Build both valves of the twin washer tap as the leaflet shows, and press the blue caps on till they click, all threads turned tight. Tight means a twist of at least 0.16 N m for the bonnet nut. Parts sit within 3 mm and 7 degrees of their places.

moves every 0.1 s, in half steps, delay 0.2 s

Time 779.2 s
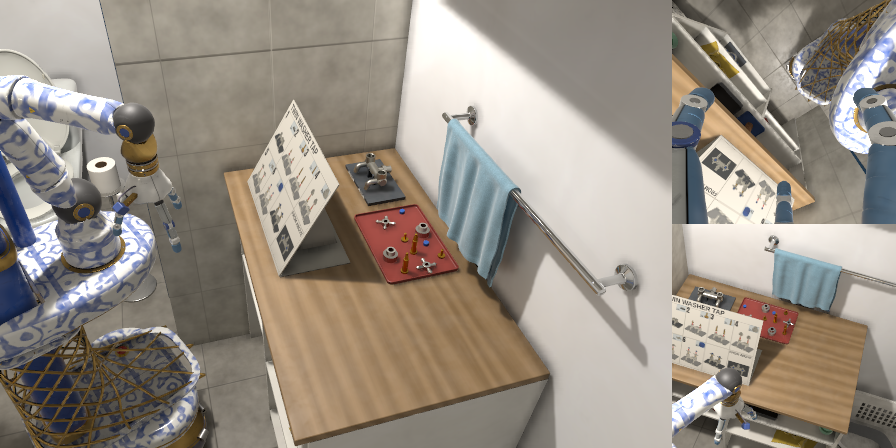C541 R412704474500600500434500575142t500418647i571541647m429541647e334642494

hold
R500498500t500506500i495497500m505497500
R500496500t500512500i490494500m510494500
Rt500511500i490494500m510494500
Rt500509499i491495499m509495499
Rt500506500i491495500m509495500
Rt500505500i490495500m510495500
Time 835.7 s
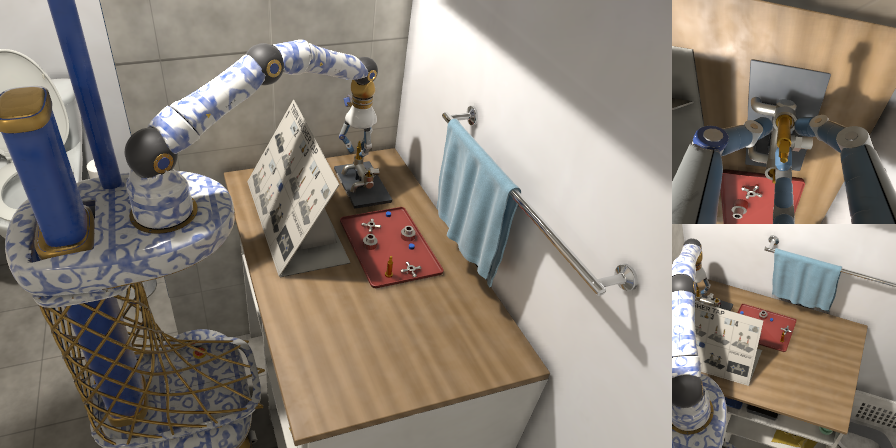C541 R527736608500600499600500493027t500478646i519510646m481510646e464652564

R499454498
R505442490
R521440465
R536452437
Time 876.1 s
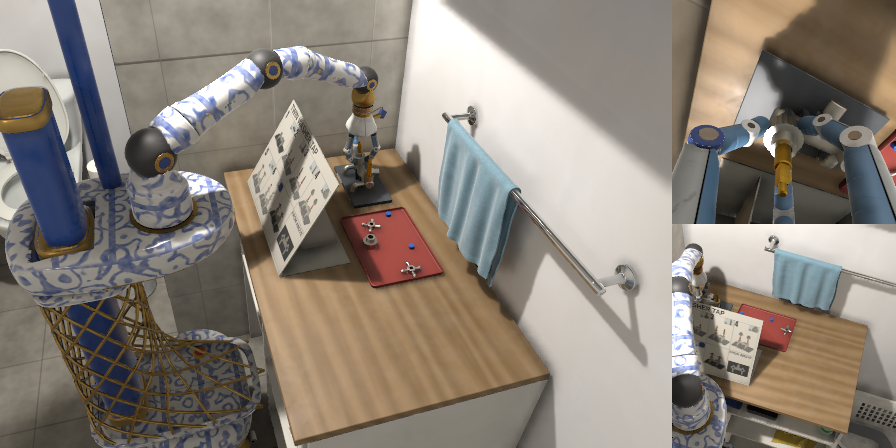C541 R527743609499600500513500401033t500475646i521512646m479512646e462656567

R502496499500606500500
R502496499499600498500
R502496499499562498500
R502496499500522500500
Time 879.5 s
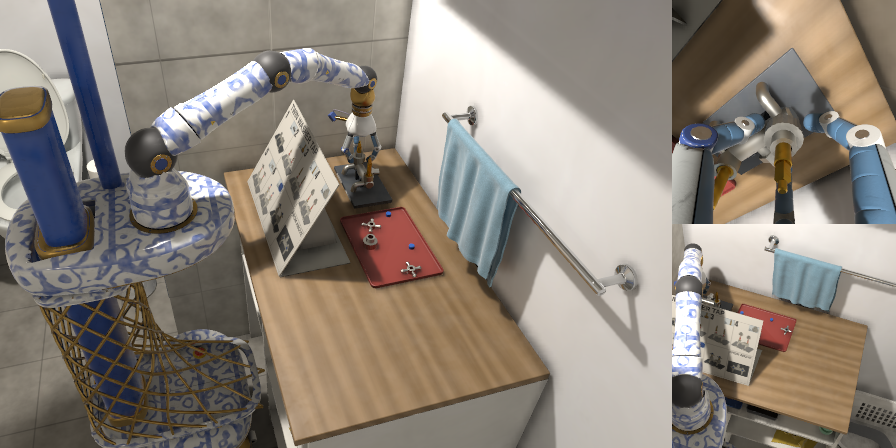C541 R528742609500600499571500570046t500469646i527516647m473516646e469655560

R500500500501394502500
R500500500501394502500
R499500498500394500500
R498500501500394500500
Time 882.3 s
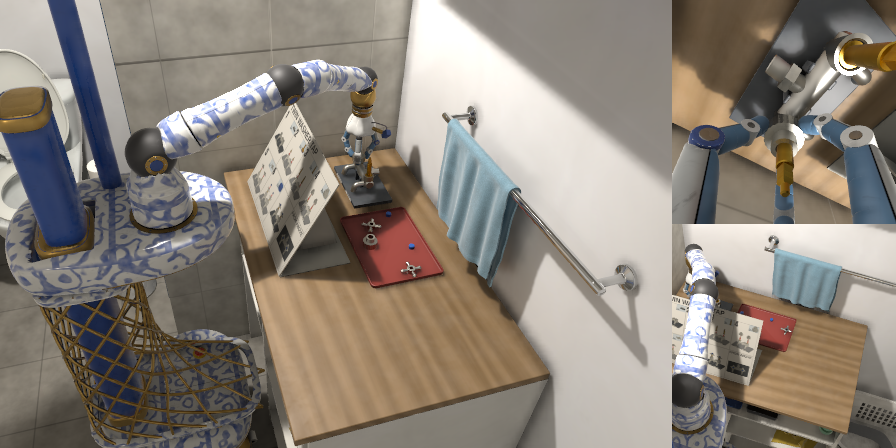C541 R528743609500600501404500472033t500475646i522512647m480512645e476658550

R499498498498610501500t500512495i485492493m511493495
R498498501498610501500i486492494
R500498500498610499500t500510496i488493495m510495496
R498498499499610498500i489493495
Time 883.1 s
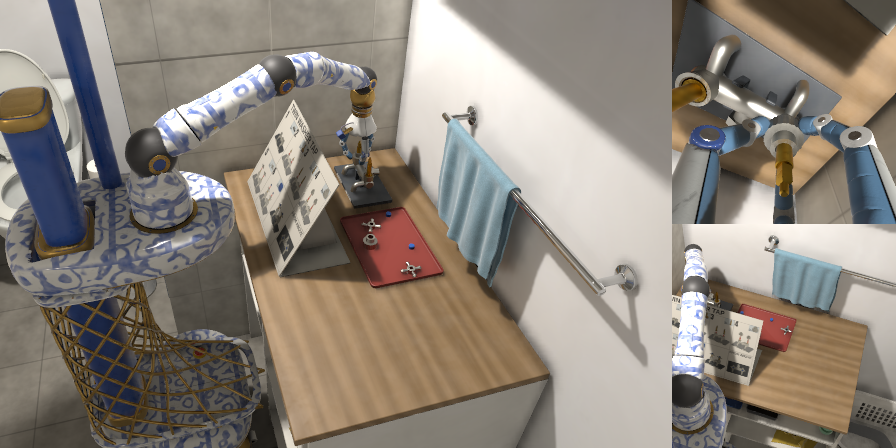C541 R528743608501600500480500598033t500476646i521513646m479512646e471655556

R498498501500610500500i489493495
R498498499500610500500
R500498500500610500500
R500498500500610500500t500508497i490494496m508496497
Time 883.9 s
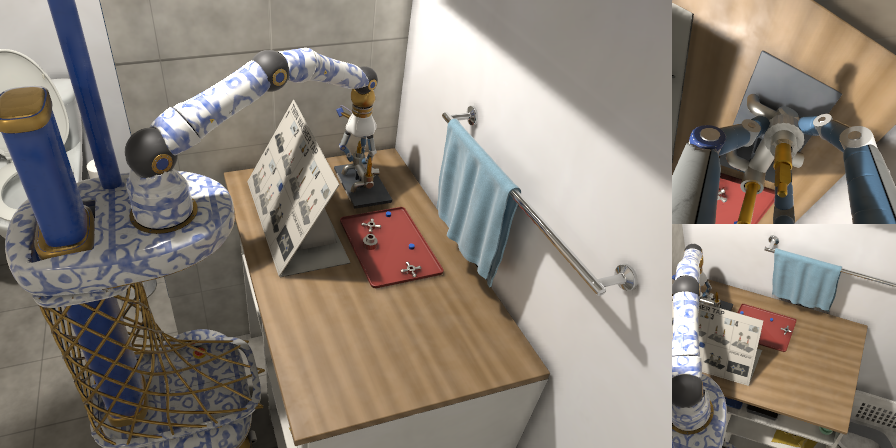C541 R527743608500600500599500513033t500475647i521513647m479512646e467655562

R500498500499610498500
R500496500499610498500t500508497i491494496m508496497
R500496500500610500500t500509496i489494495m509495496
R502496499500610500500t500510496i489493495m510494496
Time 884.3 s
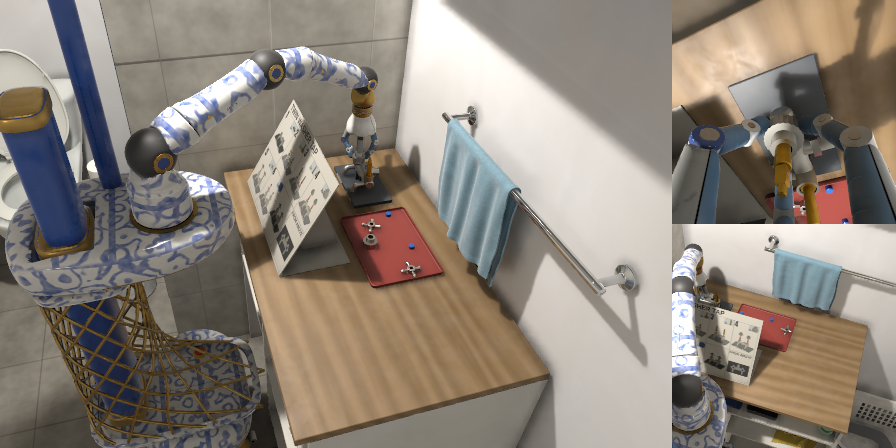C541 R527743608500600500577500436033t500475647i521512647m479512646e465655565

R502496499499606498500
R502496499499586498500i488493495
R502496499499564498500m511494495
R502496499499554498500
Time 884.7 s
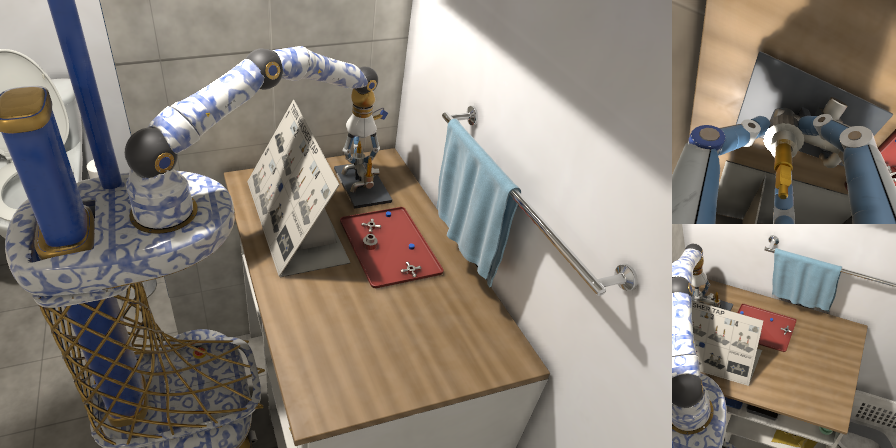C541 R527743609499600500509500400033t500476646i521513646m479512646e463656567

R502496499499552498500i489492495
R502496499502550499500
R501496498502550499500t500509497i489493495m510494496
R501496498499552498500t500508497m509493496
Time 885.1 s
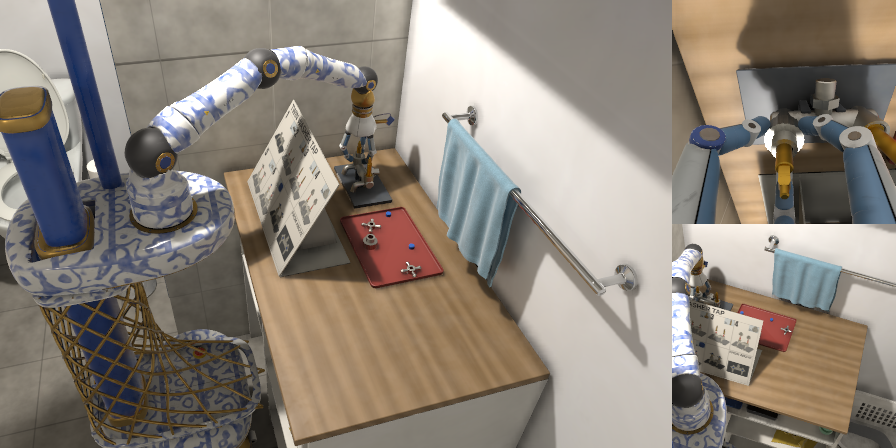C541 R527743609499600500468500405033t500476646i521513647m479513646e461657569

R502496499499552498500i488495495m508492496
R502496499500552500500i488496495m507491496
R501496498500548500500t500508497i488498495m506489496
R499496498500530500500t500507497i488500496m505487496
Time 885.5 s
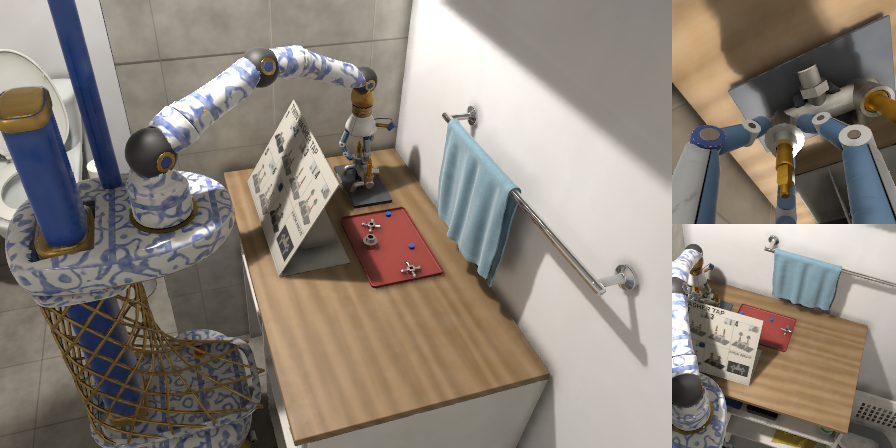C541 R527743609500600501435501424033t500476646i523510647m481516646e460657570

Ri489502497m505485496
Rt500508497m505484495
Ri488502496m506483495
R501498502t500507497i492499497m507491496
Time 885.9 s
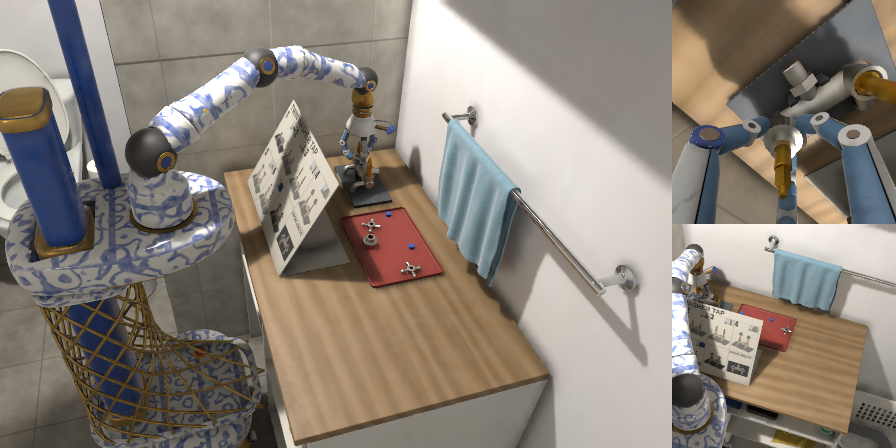C541 R528743608500600501423500437033t500476646i521509646m480517646e460657570

Rt500502499i498498499m502496499
Rt500499500i502498500m500501500
Ri503498500m498500500
Rt500498500i503499500m498500500
Rt500497500i503499500m497500500
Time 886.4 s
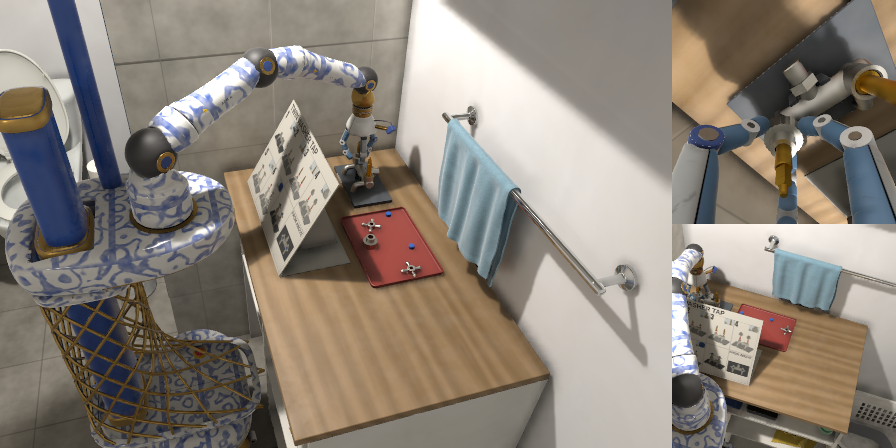C541 R527743608500600501423500437036t500475646i521513646m480518647e460657570

Rt500494500i506502500m494502500
Rt500493500i507504500m493501500
Ri505504500m495499500
Rm497498500
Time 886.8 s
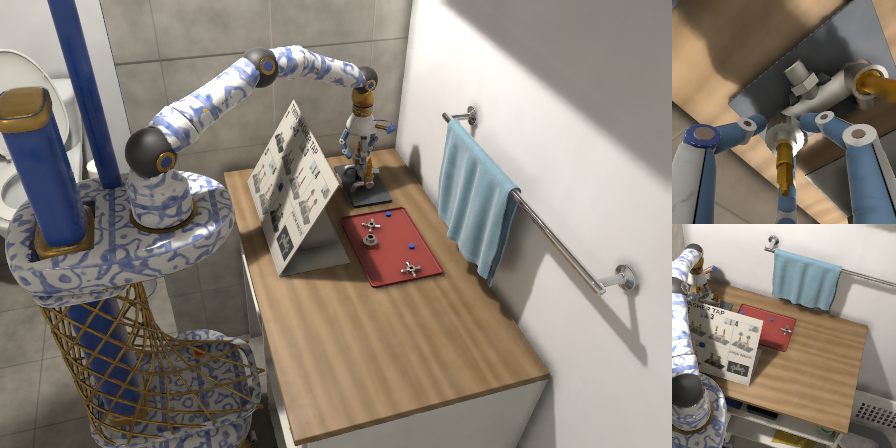C541 R528743609500600501423500437044t500470646i526513646m475519647e460657570

hold
Ri500501500m499499500
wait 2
R500496500
R500486500
R500474500500498500500
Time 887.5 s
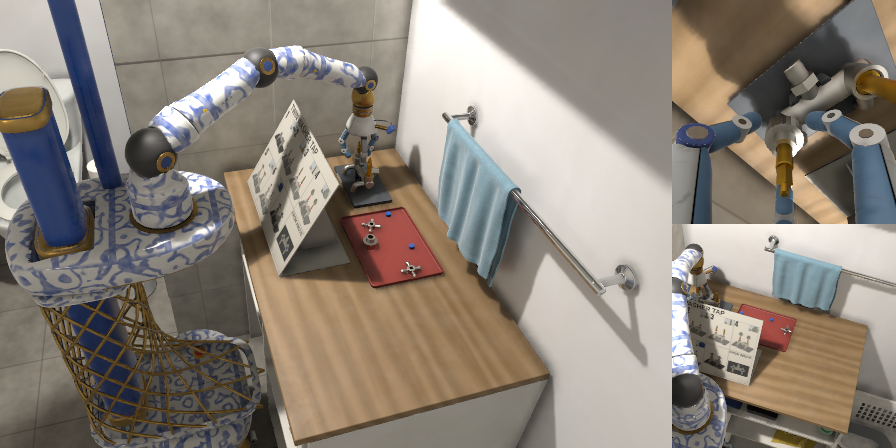C541 R528743609500600501423500437051t500466646i529517646m471517647e460657570

R500456500500488500500
R500438500500472500500
R500422494498456501500
R501412483498444501500
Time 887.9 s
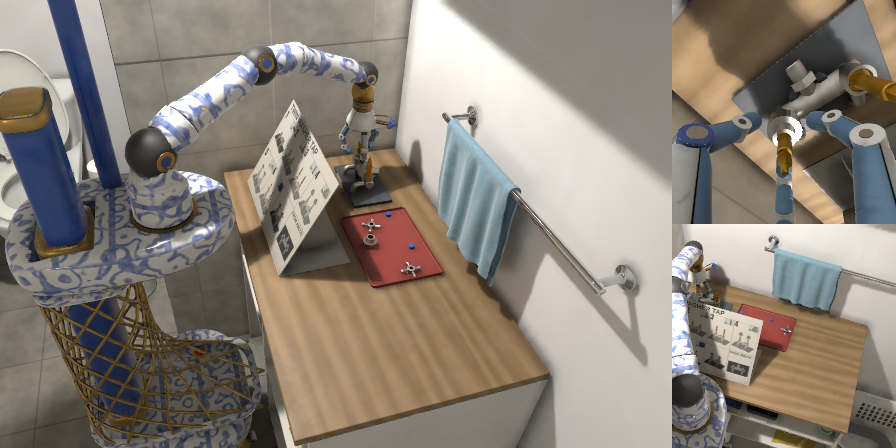C541 R528737609500600501425501434052t500466646i529517646m471517647e459654569

R503422455500438500500
R507446425500436500500
R507482406500436500500
R508512395498436501500
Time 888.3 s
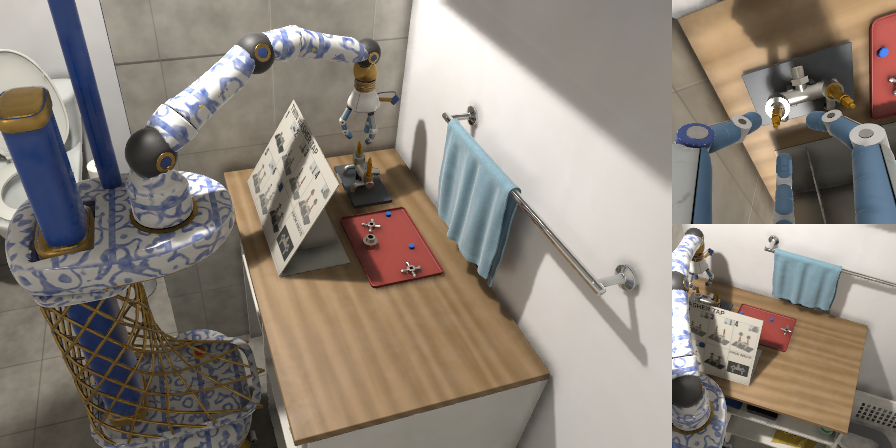C541 R528720604500600501456501410052t500466646i529517646m471517647e458644565

R508526393498436501500
R508530395498436501500
R508530395498438501500
R508532395498438501500
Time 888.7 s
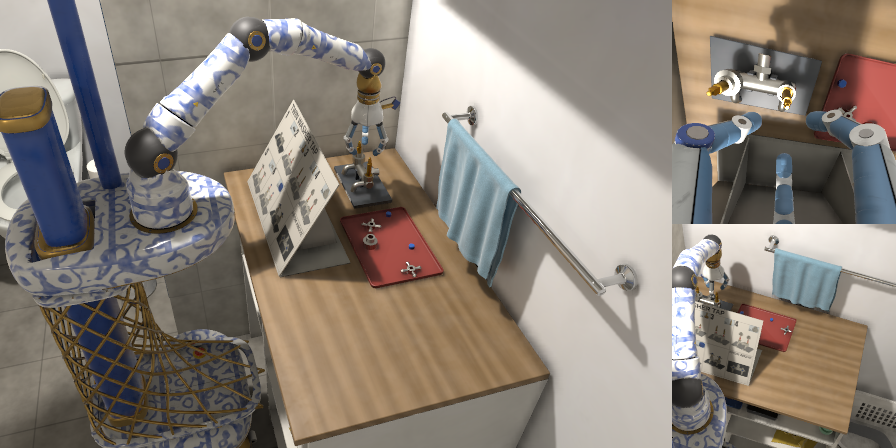C541 R529721583501600501503501400052t500466646i529517646m471517647e458632554

R508532395501436502500
R507532396501436502500
R507532396500436500500
R507534398500436500500
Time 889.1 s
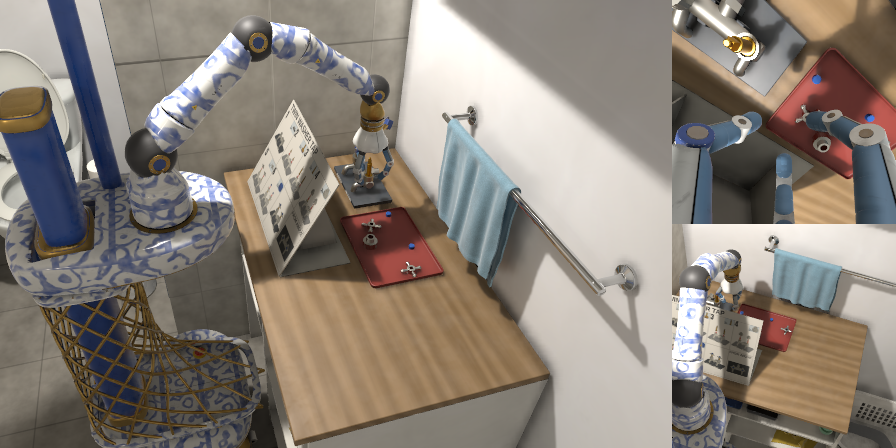C541 R531728560500600501548501412052t500466646i529517646m471517647e462628543

R509538403498436501500
R506542415498440501500
R503548439500450500500
R501550462500464500500
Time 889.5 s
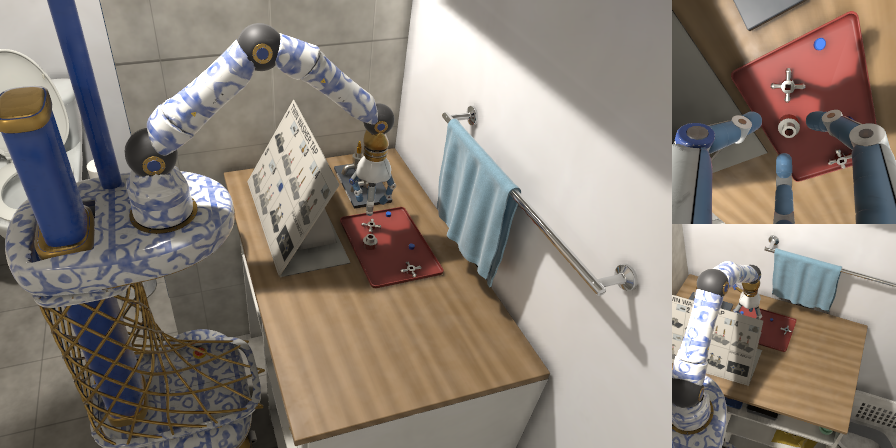C541 R533736538500600501583500444052t500466646i529517646m471517647e467628530

R502540485500480500500
R501530496
R500516500
hold
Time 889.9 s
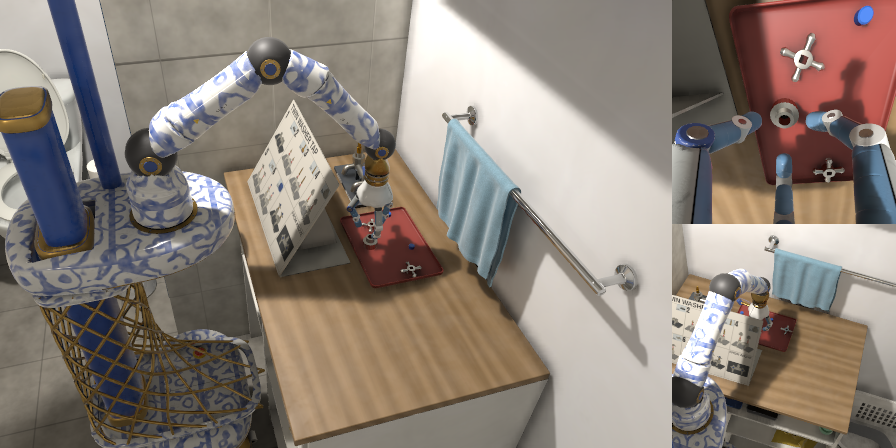C541 R534746529500600500595500470052t500466646i529517646m471517647e472632524

hold
hold
R500514500
R500528500
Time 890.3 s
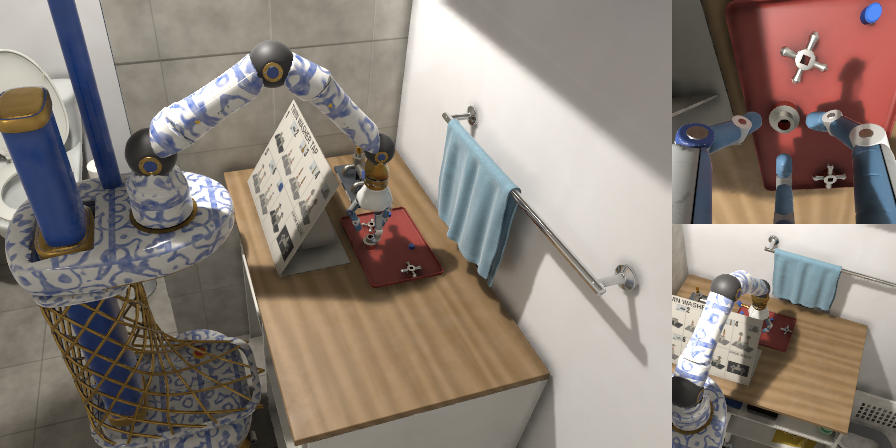C541 R534748529500600500595500470052t500466646i529517646m471517647e473633524

R500538500
R500540500
R500532500
R499520498
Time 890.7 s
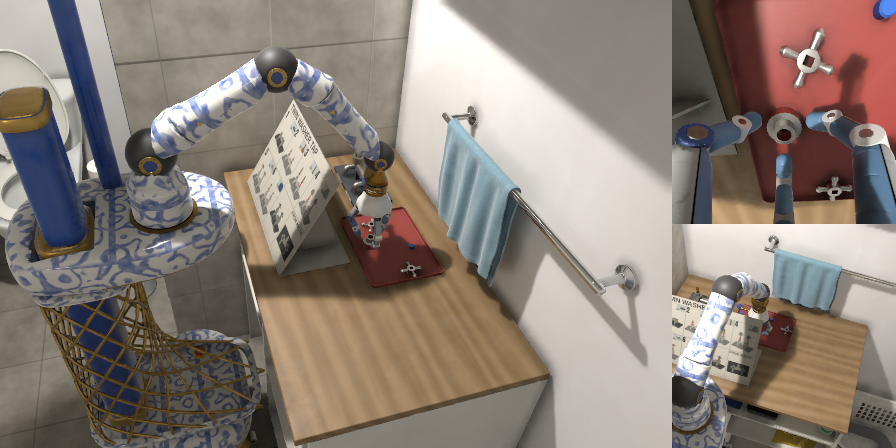C541 R534754529500600501595500470052t500466646i529517646m471517647e475636524

R498510499
hold
R500500500
hold
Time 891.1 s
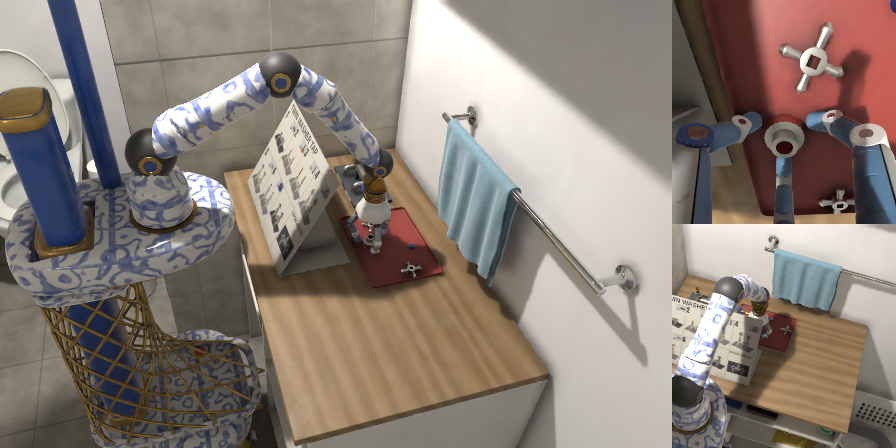C541 R534758529500600501595500470052t500466646i529517646m471517647e477639524

Rt500502500i498499500m503498500
Rt500508500i493496500m507496500
Rt500501500i498499500m502499500
Rt500505499i493496498m507496498
Rt500503500i497499500m503498500
Ri496498500m504498500
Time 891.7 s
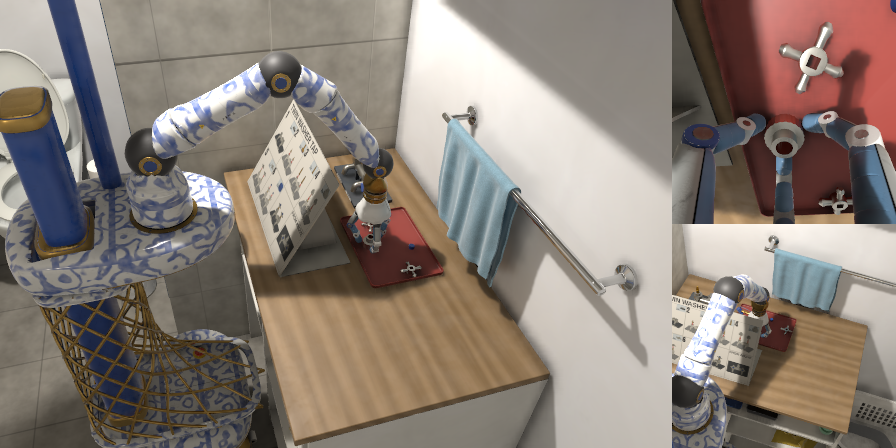C541 R534758529500600501595500470042t500471646i525514647m475515647e477639524

Rt500503501m502499501
Rt500501499m502499499
Rt500505498i493496497m508495497
Rt500510496i487492494m513492494
Rt500511496i486492493m514492493
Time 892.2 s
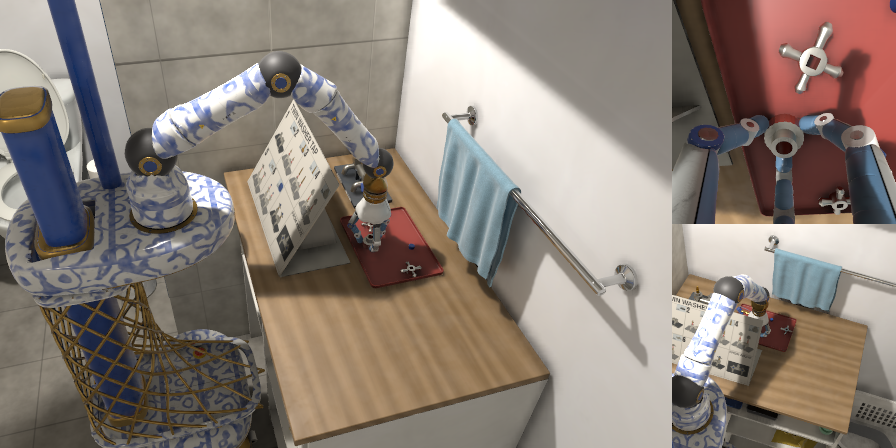C541 R534758529500600501595500470036t500474647i523513647m478513647e477639524

R500494500t500510496
R500486500500498500500i487493494m513493494
R501476504500484500500
R502470508500466500500
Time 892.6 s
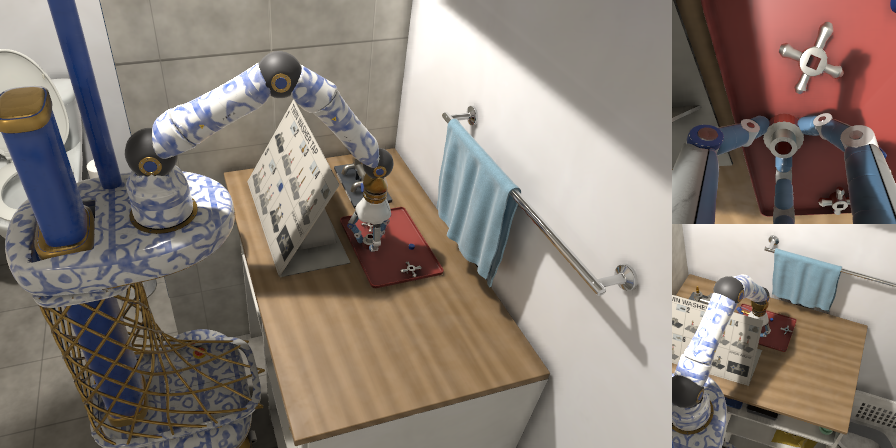C541 R534758529500600501595500470033t500475646i521512646m480512646e476639524

R507466517500444500500
R510464528500428500500
R513464536500422500500
R514466542502420499500
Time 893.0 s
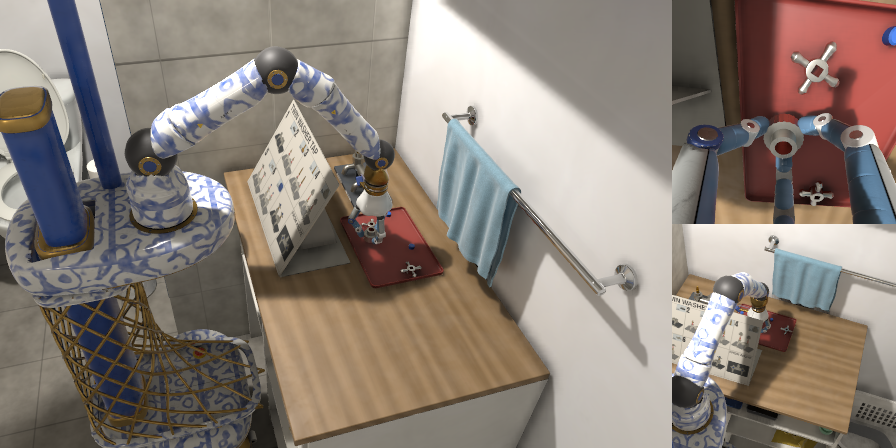C541 R534752531500600500600500494032t500475646i521512646m480512646e475636523

R515470544502420499500
R515470544500420500500
R514470546500420500500
R514470546502420499500
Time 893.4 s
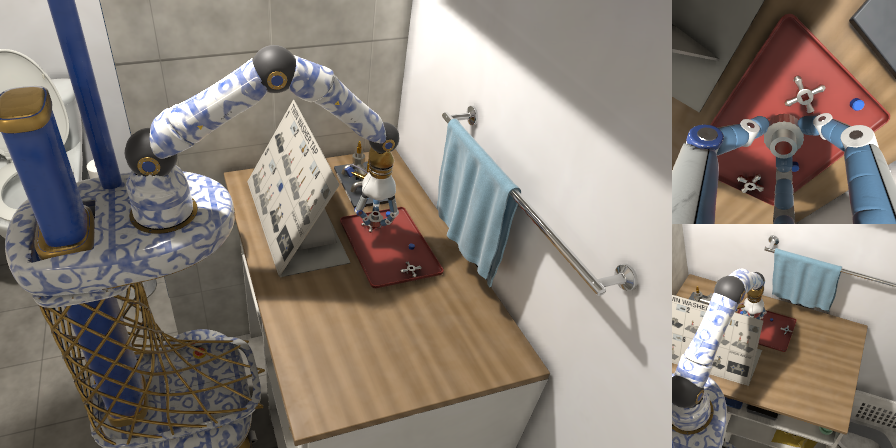C541 R537744539501600501586499551032t500475646i521512646m480512646e474635521

R513472544502422499500
R509472545500422500500
R506472548500420500500
R504470547502420499500
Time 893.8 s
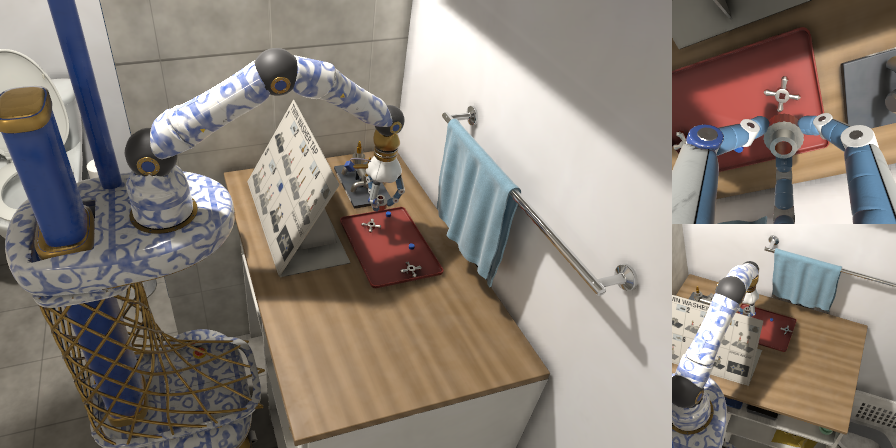C541 R541738549500600501542499591032t500475646i521512646m480512646e475636521

R501470546502420499500
R499470546502420499500
R495472547500420500500
R493472546500422500500
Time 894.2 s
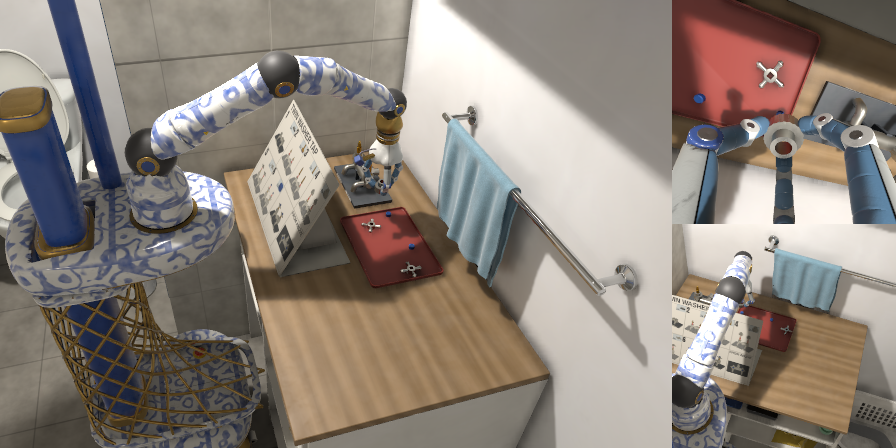C541 R541732559500600501484499599032t500475646i521512646m480512646e476638522

R490470545502422499500
R488470545502420499500
R486472546500420500500
R485474546500420500500
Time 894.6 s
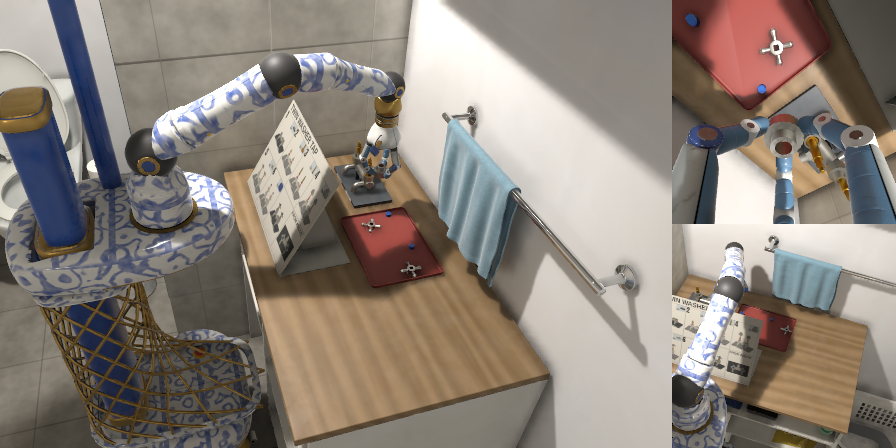C541 R540725569500600501431499573032t500475646i521512646m480512646e477639524

R485476546502420499500m512492494
R485478546502420499500
R484490544502422499500
R485506540502424499500
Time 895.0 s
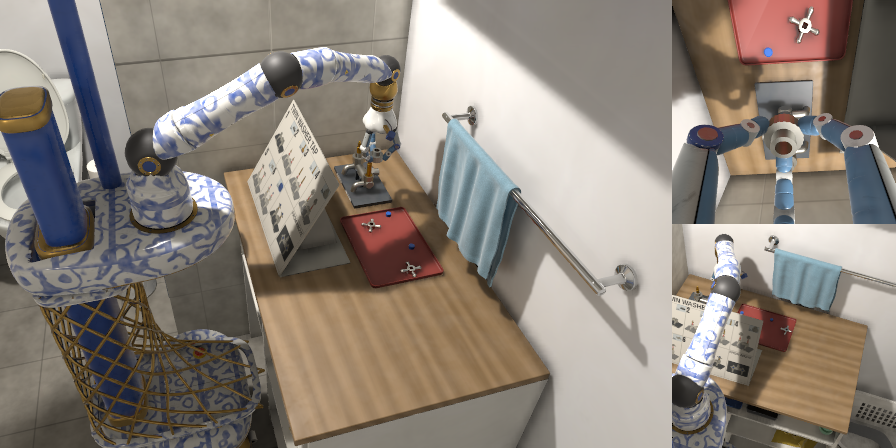C541 R537720577499600501404499528032t500475646i521512646m480512646e477641528

R490518524502436499500
R496526507500454500500
R500524500500476500500
R500514500
